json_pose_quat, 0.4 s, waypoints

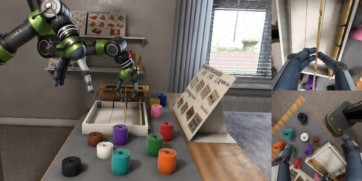R 416 -247 243, 0 0 -100, -82 58 0, 126, tips 0 -75 146, 12 74 147, -12 74 147. L 574 44 121, -11 4 -99, 99 3 -11, 0, tips 0 8 145, 12 -8 146, -12 -8 147. Base. Camera 607 -985 415, 1 97 -24, 100 0 4
{"right": {"position": [0.416, -0.247, 0.243], "rotation": [0.000, -0.461, 0.887, 0.000], "gripper": 0.126, "thumb": [0.000, -0.075, 0.146], "index": [0.012, 0.074, 0.147], "middle": [-0.012, 0.074, 0.147]}, "left": {"position": [0.574, 0.044, 0.121], "rotation": [0.053, -0.698, -0.714, 0.022], "gripper": 0.000, "thumb": [0.000, 0.008, 0.145], "index": [0.012, -0.008, 0.146], "middle": [-0.012, -0.008, 0.147]}, "base": [0.000, 0.000, 0.000]}

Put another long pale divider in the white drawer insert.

{"left": {"position": [0.574, 0.038, 0.109], "rotation": [0.052, -0.705, -0.707, 0.025], "thumb": [0.000, -0.012, 0.135], "index": [0.012, 0.009, 0.138], "middle": [-0.012, 0.010, 0.138]}}
